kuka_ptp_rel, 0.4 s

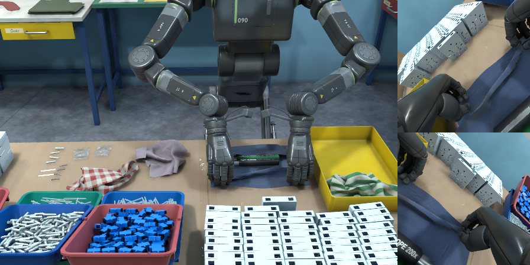R joints 55 32 -74 84 30 -56 53, 567 -133 14, 2 1 -100, 99 13 2, 0, tips 15 45 121, 21 58 125, 4 56 124, -13 53 122, -28 56 109. L joints 61 21 -78 76 37 -61 53, 567 65 15, -9 1 -100, -99 15 9, 8, tips 15 -36 124, 21 -58 124, 4 -59 125, -12 -60 121, -28 -62 110. Torso joints 296. Base. Camera 1562 -225 808, -85 1 -53, 2 100 -1

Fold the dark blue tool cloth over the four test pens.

R: SET_little({little_x -0.1, little_y -0.9, little_z 0.0})
L: PTP_REL {A1 0.28, A2 -0.12, A3 0.19, A4 -0.58, A5 0.65, A6 -0.06, A7 -0.72}
L: GRIP(27.4)
L: SET_thumb({thumb_x 0.0, thumb_y 5.2, thumb_z 0.1})
L: SET_index({index_x 0.1, index_y -10.0, index_z 0.4})
L: SET_middle({middle_x 0.0, middle_y -10.0, middle_z 0.0})
L: SET_ring({ring_x 0.0, ring_y -5.9, ring_z 0.0})
L: SET_little({little_x 0.0, little_y -5.2, little_z 0.0})
